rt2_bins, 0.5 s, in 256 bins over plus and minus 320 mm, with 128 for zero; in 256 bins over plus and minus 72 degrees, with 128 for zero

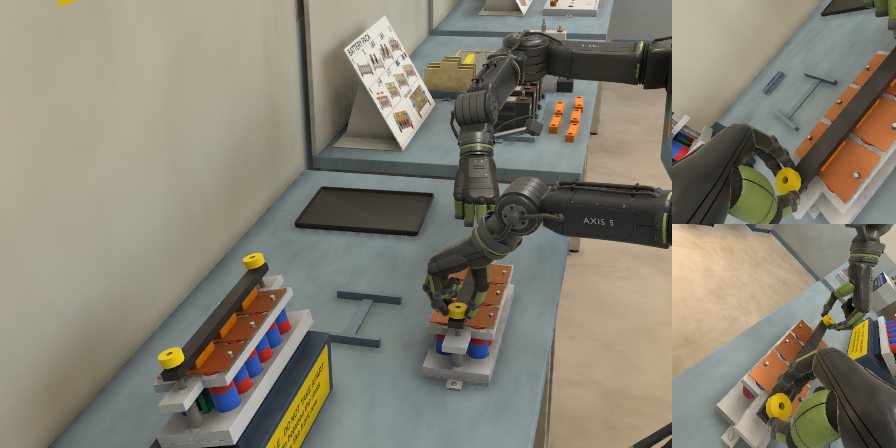R 433 115 124, 0 0 -100, -5 100 0, 21, tips 14 28 124, 24 63 125, 6 64 125, -10 40 63, -21 39 57. L 474 382 123, 0 0 -100, -89 45 0, 21, tips 15 -30 124, 24 -66 125, 6 -66 125, -10 -40 61, -21 -40 55. Base. Camera 460 1640 822, 14 -90 -40, -99 -14 -4

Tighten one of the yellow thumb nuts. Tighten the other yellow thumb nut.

0 128 128 128 127 128 62 238 128 124 130 128 130 129 128 129 129 128 128 126 128 128 127 128 128 128 127 128 62 239 128 129 129 128 128 129 128 128 128 128 127 127 128 128 127 128 128 128
